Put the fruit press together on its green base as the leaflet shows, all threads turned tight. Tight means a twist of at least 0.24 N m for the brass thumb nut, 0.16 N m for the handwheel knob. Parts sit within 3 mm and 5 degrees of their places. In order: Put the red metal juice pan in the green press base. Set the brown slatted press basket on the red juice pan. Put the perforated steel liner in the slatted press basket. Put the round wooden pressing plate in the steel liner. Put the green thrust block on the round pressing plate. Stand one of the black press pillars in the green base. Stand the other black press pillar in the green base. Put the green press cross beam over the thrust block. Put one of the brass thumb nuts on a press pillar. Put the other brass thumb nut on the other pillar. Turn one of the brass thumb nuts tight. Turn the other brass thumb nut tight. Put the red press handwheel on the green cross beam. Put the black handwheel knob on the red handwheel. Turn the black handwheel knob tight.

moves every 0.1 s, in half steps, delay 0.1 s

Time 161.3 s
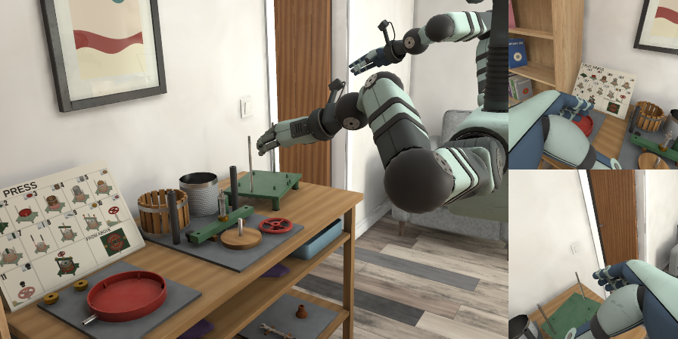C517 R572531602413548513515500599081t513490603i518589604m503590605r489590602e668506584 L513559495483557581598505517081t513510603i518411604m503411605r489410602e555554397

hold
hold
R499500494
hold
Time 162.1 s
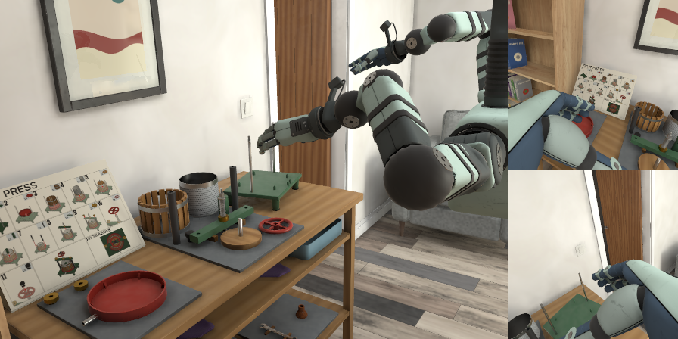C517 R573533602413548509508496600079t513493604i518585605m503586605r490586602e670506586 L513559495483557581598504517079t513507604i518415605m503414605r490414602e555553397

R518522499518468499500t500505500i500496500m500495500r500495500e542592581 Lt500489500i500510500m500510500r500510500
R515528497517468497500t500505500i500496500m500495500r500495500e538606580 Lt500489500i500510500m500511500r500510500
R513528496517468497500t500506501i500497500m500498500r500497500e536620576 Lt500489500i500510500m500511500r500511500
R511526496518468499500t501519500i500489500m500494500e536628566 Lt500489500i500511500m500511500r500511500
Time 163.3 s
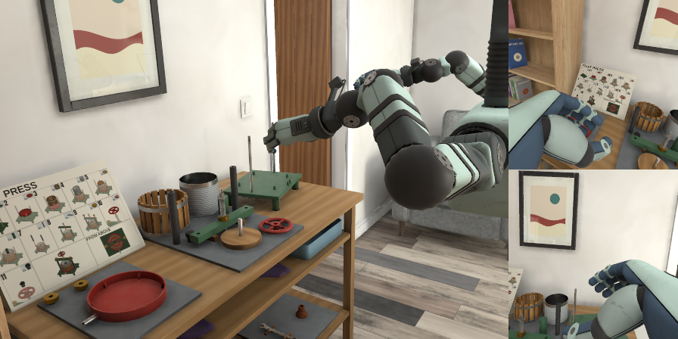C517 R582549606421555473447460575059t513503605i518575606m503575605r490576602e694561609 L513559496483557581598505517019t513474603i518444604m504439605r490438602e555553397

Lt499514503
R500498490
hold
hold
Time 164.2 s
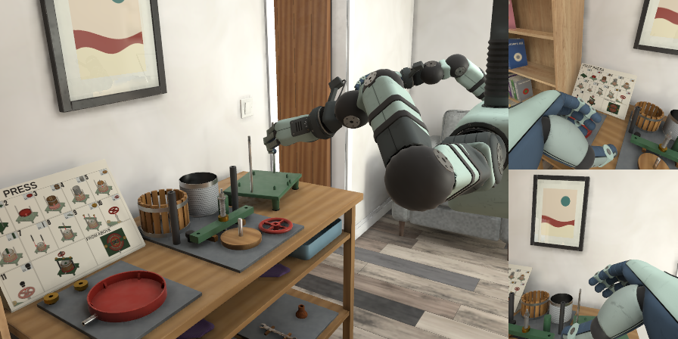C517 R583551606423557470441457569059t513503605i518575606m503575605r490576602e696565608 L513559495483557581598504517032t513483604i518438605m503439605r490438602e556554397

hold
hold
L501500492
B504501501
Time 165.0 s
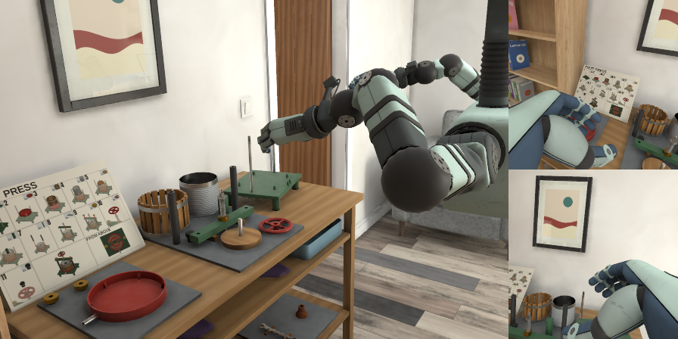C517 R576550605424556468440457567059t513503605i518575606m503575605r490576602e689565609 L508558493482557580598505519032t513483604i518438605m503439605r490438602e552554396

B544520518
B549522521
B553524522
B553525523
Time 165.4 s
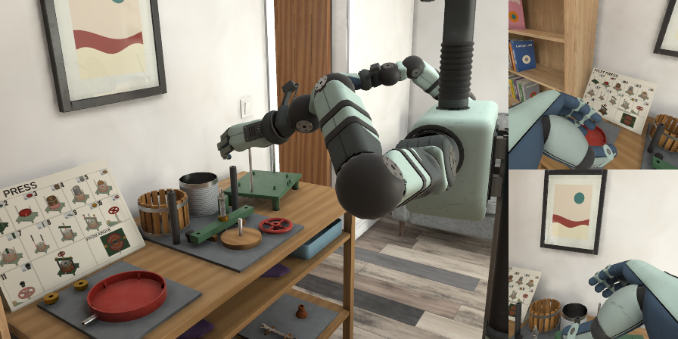C517 R547550603426557464436457564059t513503605i518575606m503575605r490576602e663565615 L485559487477556579597504525032t513483604i518438605m503439605r490438602e537554395

B555525524
L493502527 B554523523
B552522521
L504498501 B548520519
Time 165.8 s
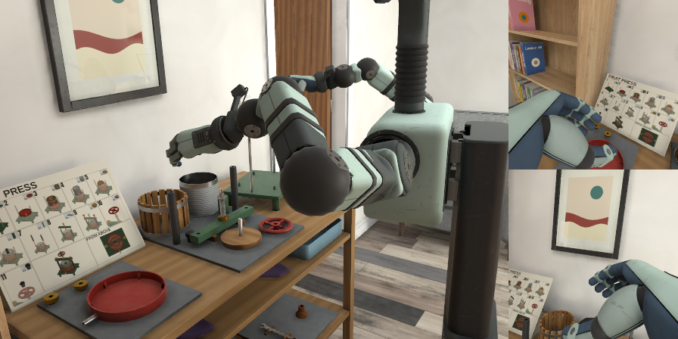C517 R513551601429557459432458559059t513503605i518575606m503575605r490576602e629566619 L459559481472557577595504531032t513483604i518438605m503439605r490438602e517548393

B542518518
B535516515
B526512511
B518507507
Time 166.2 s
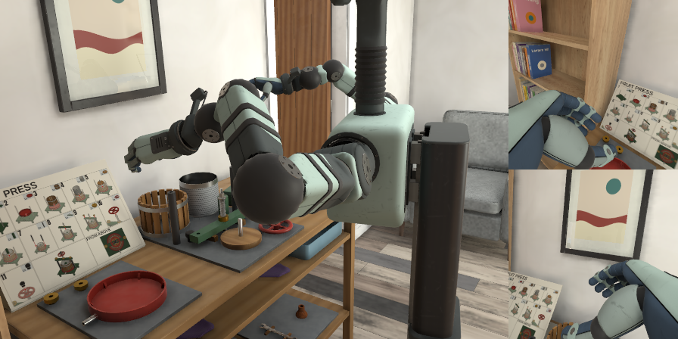C517 R490550596431557455429457556059t513503605i518575606m503575605r490576602e602566621 L442559473468557576593504536032t513483604i518438605m503439605r490438602e503548389

B509503504
hold
hold
hold
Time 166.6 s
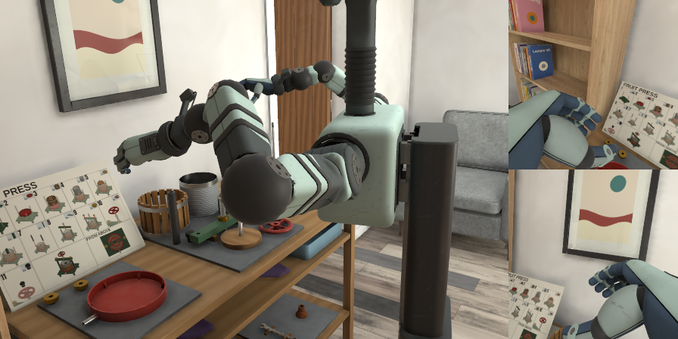C517 R485550596431557455428457555059t513503605i518575606m503575605r490576602e595566621 L439559473467557575593504537032t513483604i518438605m503439605r490438602e499548388

hold
hold
hold
hold
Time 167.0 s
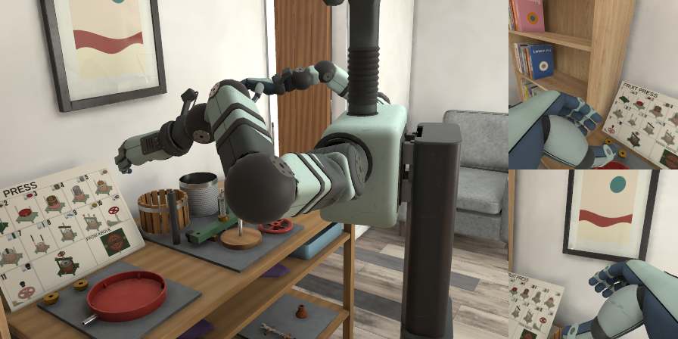C517 R485550595431557455428457555059t513503605i518575606m503575605r490576602e595566621 L439559473467557575593504537032t513483604i518438605m503439605r490438602e499548388

hold
hold
R508510501506486501500 L503514505501486492500
R511522508514474503500 L502530511505474487500
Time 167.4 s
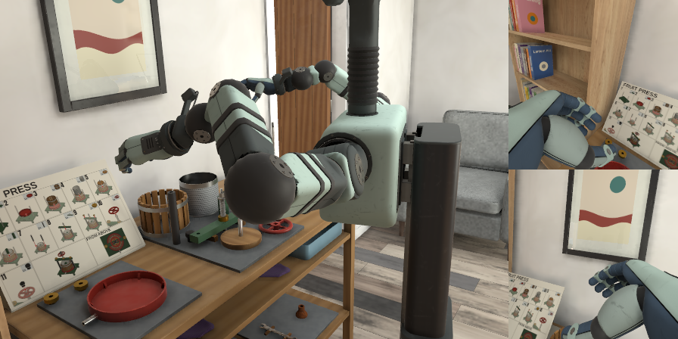C517 R486550595432557454428457554059t513503605i518575606m503575605r490576602e595566621 L439559473467557575592504538032t513483604i518438605m503439605r490438602e499548388

R513526515515470505500 L505534517505468485500
R516524513515468505500 L506534520505468483500e472416562
R516524511515468507500 L505532517505468483500
R515522509515468507500 L504534513505468485500
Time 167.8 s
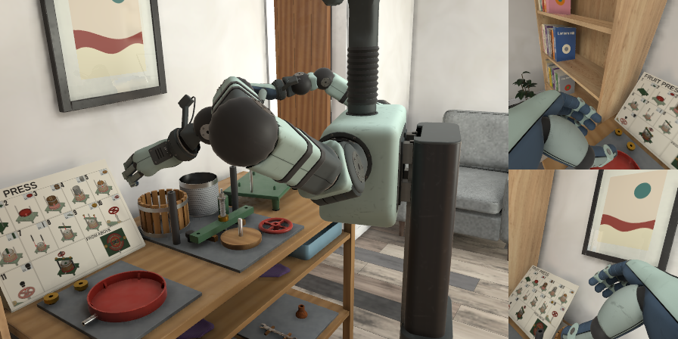C517 R489556598441561446419449531059t513503605i518575606m503575605r490576602e598572620 L439567476457559568580491559032t513483604i518438605m503439605r490438602e495532398

R515522507515468505500 L504534511505468485500e490422586
R515524507516468503500 L504534511505468483500e499426589
R515524507515470505500 L504532511505466483500e499438591
R515524507515468505500 L504534513505466483500e497450591
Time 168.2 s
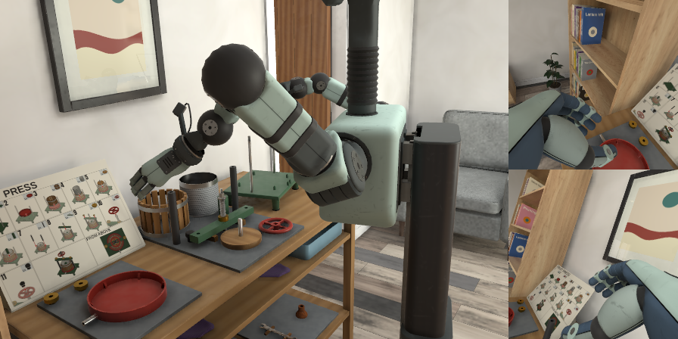C517 R492562600452565441417444505059t513503605i518575606m503575605r490576602e599573619 L439574478448563558562480576032t513483604i518438605m503439605r490438602e492516416

R515524509517468505500 L504536513505466483500e499460589
R513522507517468505500 L502536511505468483500e498470583
R513522505516470503500 L502534511505468483500e491484571
R511520504514472503500 L502532511505468485500e489492567
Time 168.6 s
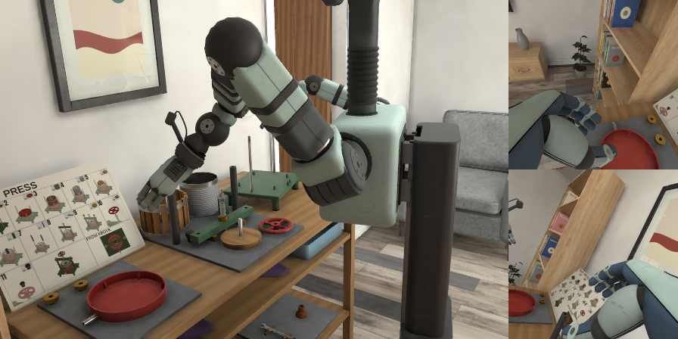C517 R495567602464571440421442479059t513503605i518575606m503575605r490576602e597570621 L439582481443567547538471588032t513483604i518438605m503439605r490438602e492507435

R508512501510482502500 L502534511505468483500e491496568
L500534510505468483500e487504559
L502534511505466483500
L502534511505466485500
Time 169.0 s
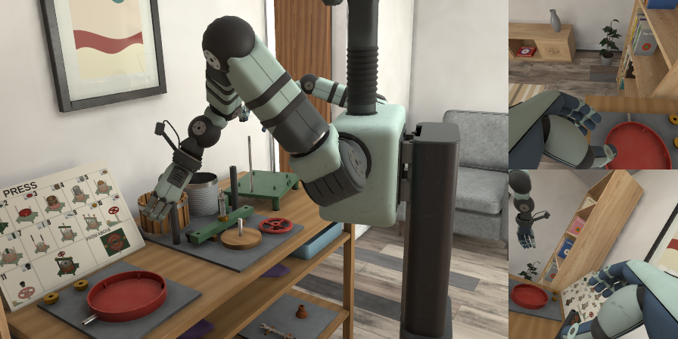C517 R496570603469574440425443467059t513503605i518575606m503575605r490576602e594567622 L439589484442573535511464593032t513483604i518438605m503439605r490438602e489506448

L500532510505468485500
L500534510505468483500e480520543
L500534510505468483500e487516544
L500534510505468485500
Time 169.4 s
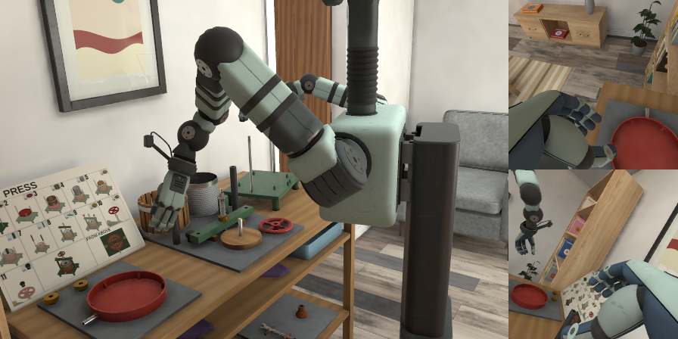C517 R496570603469574440425443467059t513503605i518575606m503575605r490576602e594567622 L439597487444579524484461591032t513483604i518438605m503439605r490438602e485510457

L500532510505468485500
L500534510505468483500
L500534508505468483500
L500534508505468483500
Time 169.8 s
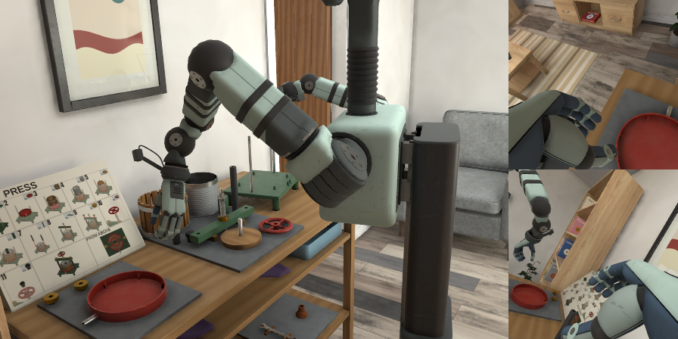C517 R496570603469574440425443467059t513503605i518575606m503575605r490576602e594567622 L439604490450585514457461582032t513483604i518438605m503439605r490438602e480515464

L500534510505468485500
L500534510505466485500
L500534510505466485500
L500532508505468485500
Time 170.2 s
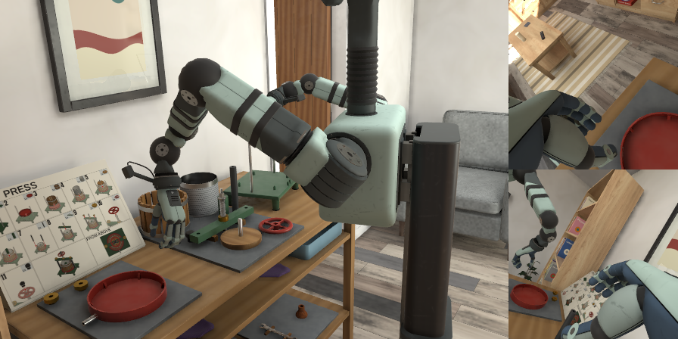C517 R496570603469574440425443467059t513503605i518575606m503575605r490576602e594567622 L439612492458591506434465567032t513483604i518438605m503439605r490438602e475523469

L500534508505468483500
L500534508505468483500
L500536510505468485500
L498534510505468485500
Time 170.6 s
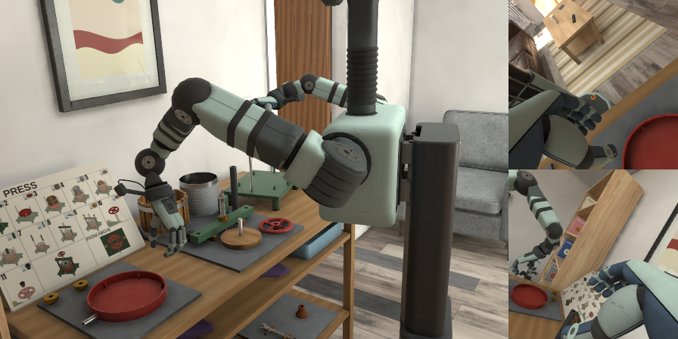C517 R496570603469574440425443467059t513503605i518575606m503575605r490576602e594567622 L439619495469595500416473547032t513483604i518438605m503439605r490438602e470532472

L499534508505468485500
L500534508505466485500
L500534508505468485500
L501534506505468483500
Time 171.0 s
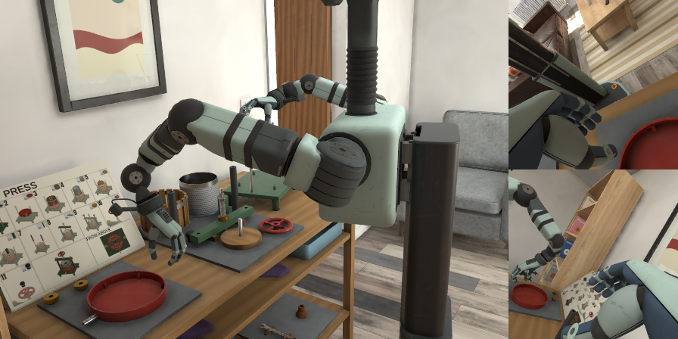C517 R496570603469574440425443467059t513503605i518575606m503575605r490576602e594567622 L438626497480598498406481527032t513483604i518438605m503439605r490438602e466543475

L501534506505468483500
L500534508505468485500
L502534509505468485500
L503532507505470487500
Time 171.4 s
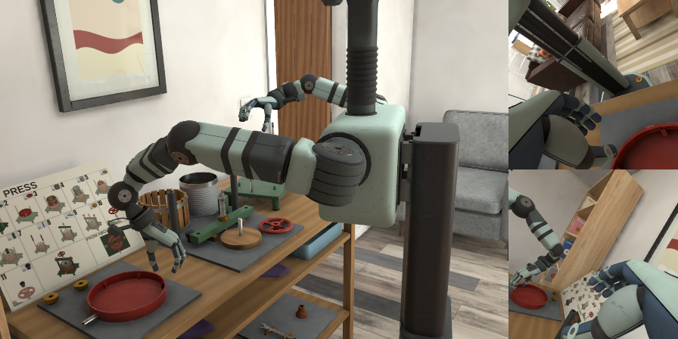C517 R496570603469574440425443467059t513503605i518575606m503575605r490576602e594567622 L438634500493600498400493503032t513483604i518438605m503439605r490438602e464554477

L502520502504480491500
hold
hold
hold
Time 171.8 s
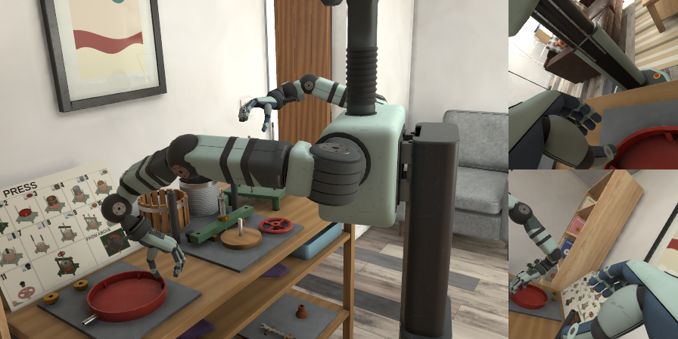C517 R496570603469574440425443467059t513503605i518575606m503575605r490576602e594567622 L438638501501600500401501488032t513483604i518438605m503439605r490438602e463561478

hold
hold
R500500500 L502500500
hold
hold
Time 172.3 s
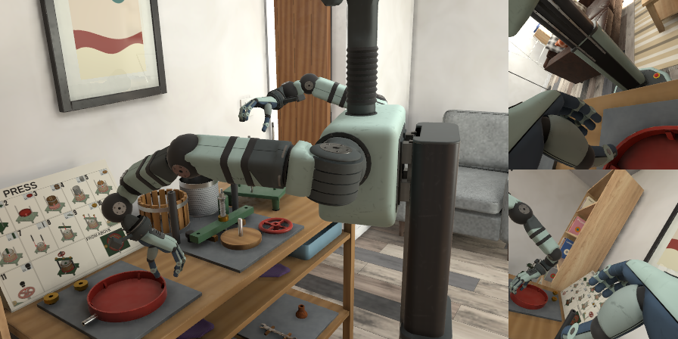C517 R496570603469574440425443467059t513503605i518575606m503575605r490576602e594567622 L438638501501600500401501488032t513483604i518438605m503439605r490438602e464561478

hold
L494520499500498500500
L486542499
L492552499500498500500
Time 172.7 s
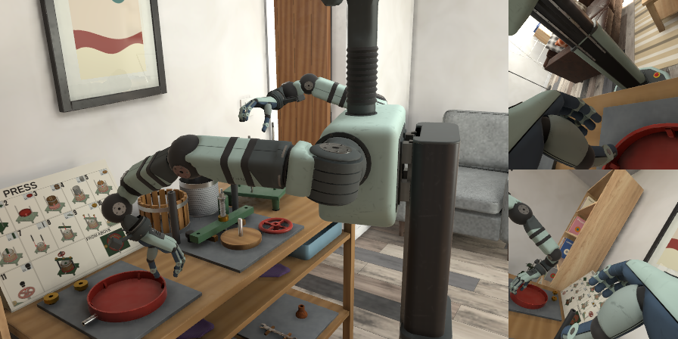C517 R496570604469574440425443467059t513503605i518575606m503575605r490576602e594567622 L438639502501600500401501488032t513483604i518438605m503439605r490438602e464563479

L498546498
L503526496
hold
hold
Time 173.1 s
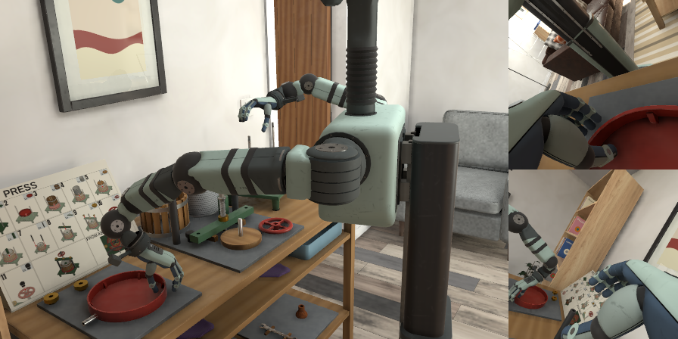C517 R496570604469574440425443467059t513503605i518575606m503575605r490576602e594567622 L435649502501600499401501486032t513483604i518438605m503439605r490438602e465572481

Lt500498500i500501500m500502500r500502500
Lt500494500i500504500m500505500r500505500
Lt500495500m500505500r500505500
L503500496t500495500i500504500m500506500r500505500
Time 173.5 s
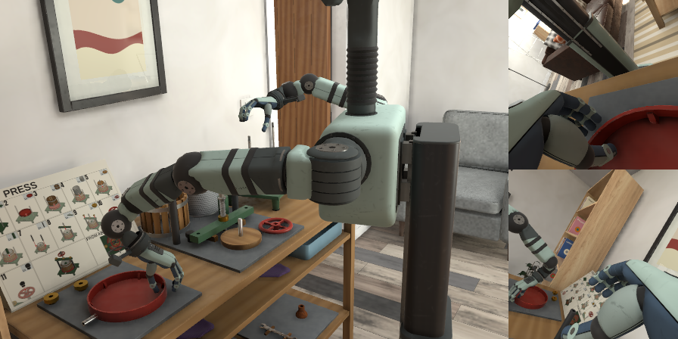C517 R496570604469574440425443467059t513503605i518575606m503575605r490576602e594567622 L436649502501600500401501486028t513481604i518440605m504441606r490440602e465571481

Lt500496500i500504500m500506500r500505500
Li500504500m500506500r500505500
Lt500497500i500504500m500506500r500505500
Lt500496500i500504500m500506500r500505500
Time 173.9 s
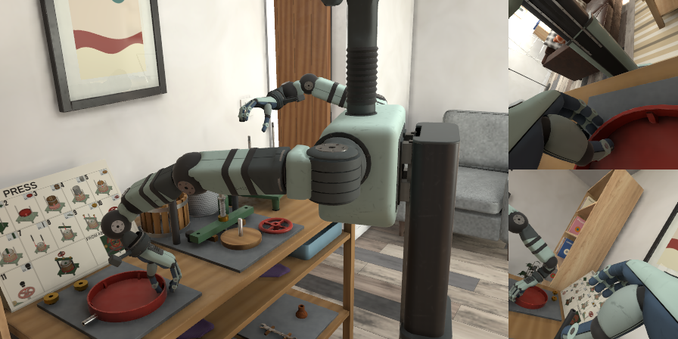C517 R496570604469574440425443467059t513503605i518575606m503575605r490576602e594567622 L436649502501600500401501486017t513475604i518445605m504448606r490446602e465572481

Lt500496500i500504500m500506499r500505500
Lt500496500i500504500m500506499r500505500
Lt500496500i500505500m500501500r500505500
Lt500496500i500505500r500505500
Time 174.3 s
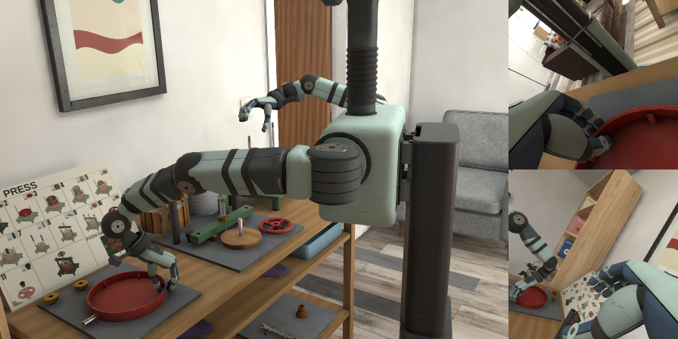C517 R496570604469574440425443467059t513503605i518575606m503575605r490576602e594567622 L436649502501600500401501486007t513471604i518450605m503454606r490452602e465572481

Lt500495500i500505500r500504500
Lt500495500i500505500
Lt500494498i500504499m500503499r500502499
Lt502480490i499511494m500508496r501504498
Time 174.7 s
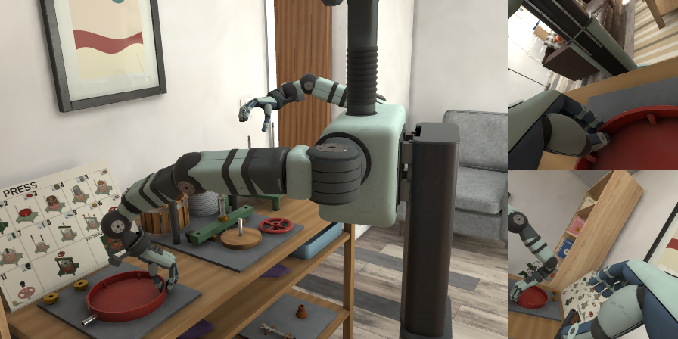C517 R496570604469574440425443467059t513503605i518575606m503575605r490576602e594567622 L436649502501600500401501486001t513468605i518455606m503453606r489457603e465572481

Lt505468481i498518490m501512494r501506497
Lt506465477i498520488m501512493r501506497
Lm501512493
hold
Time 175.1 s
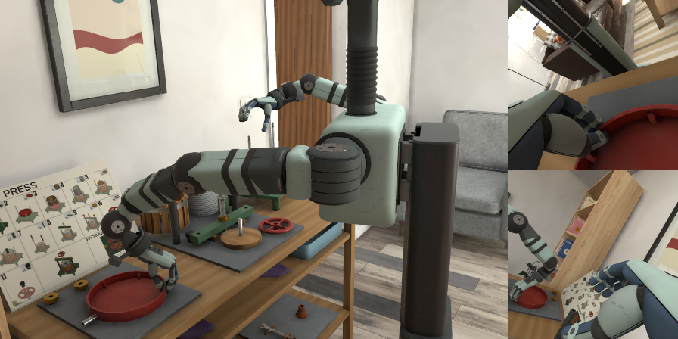C517 R496570604469574440425443467059t513503605i518575606m503575605r490576602e594567622 L436649502501600500401501486000t513465604i518456605m505455605r490458602e465572481

Lt505466478
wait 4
L503496496
hold
hold
hold
L505496483500516500500
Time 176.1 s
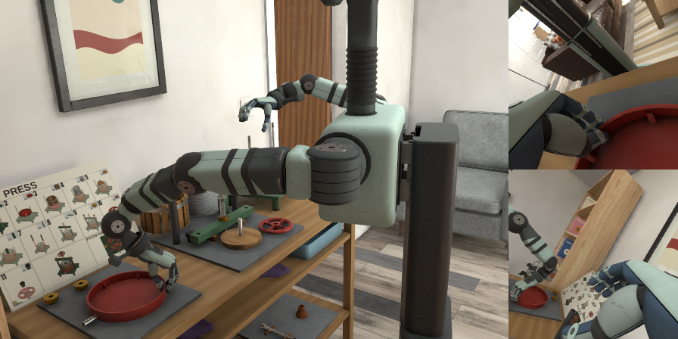C517 R496570604469574440425443467059t513503605i518575606m503575605r490576602e594567622 L436649502501600500401501487000t513465604i518456605m501456605r489458602e465572481

L508496469502532500500
L507494463502538500500
L505496460500538500500
L503496462500538500500
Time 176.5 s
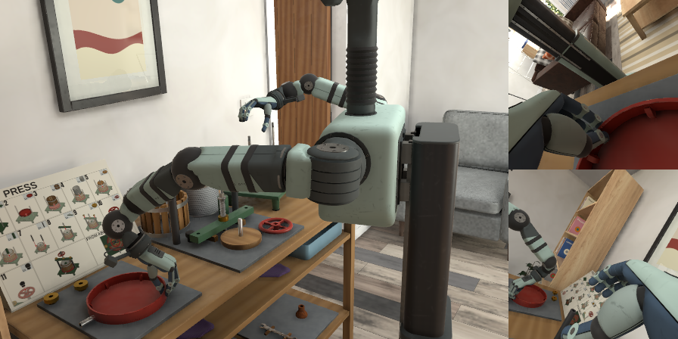C517 R496570604469574440425443467059t513503605i518575606m503575605r490576602e594567622 L436649497501600500400501505000t513465604i518456605m501456605r490459601e465568481

L501496464500538500500t504466478i498521488m503511494
L497496465500538500500
L497496465500538500500
L494496466502538500500i498522487m501510494r500501500
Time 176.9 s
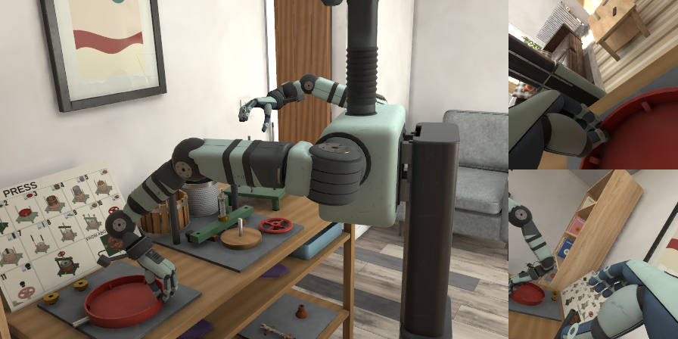C517 R496570604469574440425443467059t513503605i518575606m503575605r490576602e594567622 L436649490501600499406501533000t514465604i517455605m504457605r490461600e465564482

L492496468502538500500
L488498467500540500500i498523487m500509495r500501500
L488498469500538500500
L487496473500538500500
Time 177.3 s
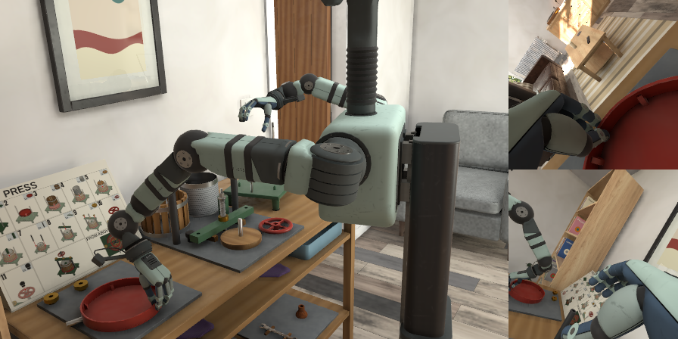C517 R496570604469574440425443467059t513503605i518575606m503575605r490576602e594567622 L434649483500600500419501559000t515464603i518454605m502458604r490462600e466560484

L484496475500538500500
L482498476500540500500t501467478i498525486m503508495r500501500
L480496478502540500500
L475496483502538500500
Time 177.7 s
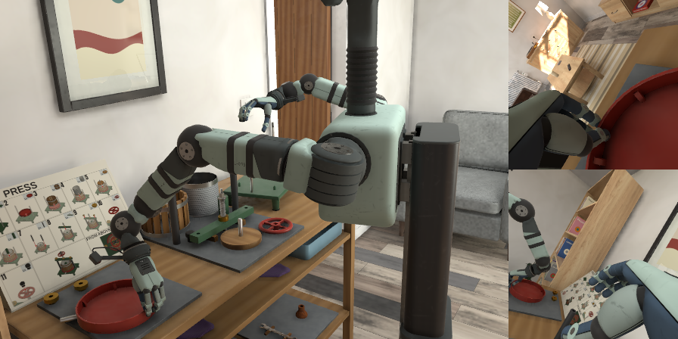C517 R496570604469574440425443467059t513503605i518575606m503575605r490576602e594567622 L430649477501600499439501579000t516464603i518454605m502459603r490463600e468558487

L472498485500538502500
L474498487500538502500t500468479m502507496r500501499
L474498489502540500500
L471498490502540500500
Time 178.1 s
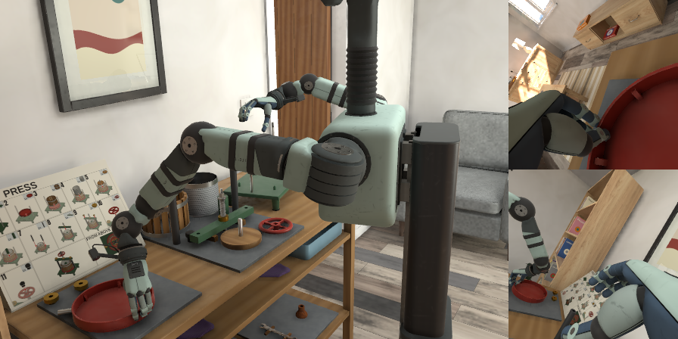C517 R496570604469574440425443467059t513503605i518575606m503575605r490576602e594567622 L424649474500600499464501593000t516464603i517453605m502460603r490464600e469557489

L473498493500538500500
L472496495500538500500t499468479i499526485
L472498497502538500500
L472498499502538500500
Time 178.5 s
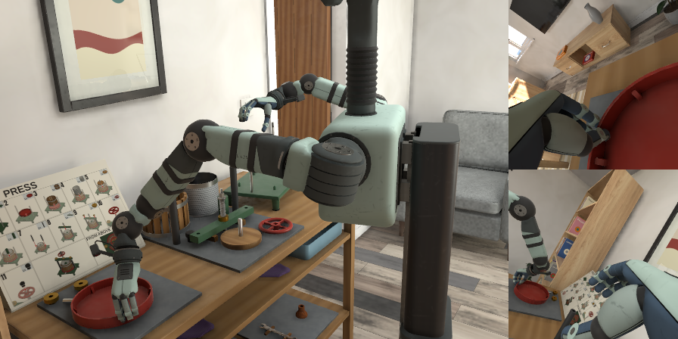C517 R496570604469574440425443467059t513503605i518575606m503575605r490576602e594567622 L418649473500600499492501600000t516464603i517453605m502460603r490465599e471556491

L471498501502538500500
L471496505502540500500t498468479
L472496507500540500500
L474498509500538500500
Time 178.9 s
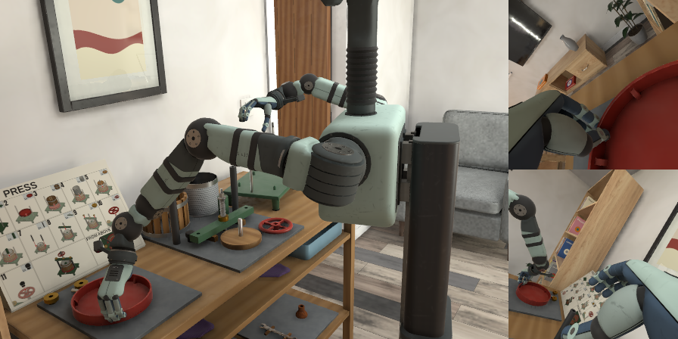C517 R496570604469574440425443467059t513503605i518575606m503575605r490576602e594567622 L411649474500600500521500598000t515464603i517453605m502460603r490465599e471555492

L474498509502538500500
L475498512502538500500t497468479m502505497
L475496514502540500500
L477498516502540500500t496468479i499527484m501504498
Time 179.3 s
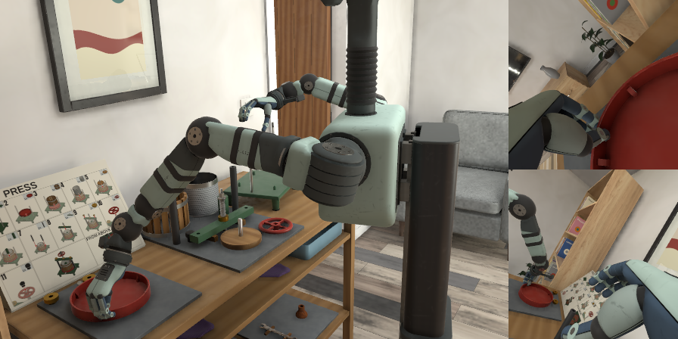C517 R496570604469574440425443467059t513503605i518575606m503575605r490576602e594567622 L405649476500600500547500588000t516464603i517453605m503461603r490465599e472555493

L478496518502538502500m500502499
L480498519500538500500
L482496519500538500500t495468479m501503498
L484498521502540500500
